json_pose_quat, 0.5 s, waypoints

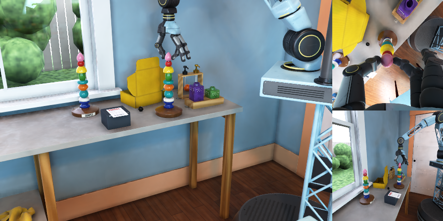R 700 -2 321, 0 0 -100, -100 -1 0, 29, tips 0 -29 176, 30 97 176, 0 23 178, -30 95 176. Camera -100 1554 666, 44 -83 -35, -89 -46 -1
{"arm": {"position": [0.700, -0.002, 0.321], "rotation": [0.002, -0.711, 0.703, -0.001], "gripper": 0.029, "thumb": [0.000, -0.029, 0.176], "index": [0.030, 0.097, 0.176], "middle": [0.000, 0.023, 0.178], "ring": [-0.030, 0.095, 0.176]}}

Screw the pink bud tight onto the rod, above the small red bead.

{"arm": {"position": [0.701, -0.002, 0.321], "rotation": [0.001, -0.721, 0.693, -0.001], "gripper": 0.033, "thumb": [0.000, -0.032, 0.176], "middle": [0.000, 0.024, 0.178], "ring": [-0.030, 0.094, 0.176]}}
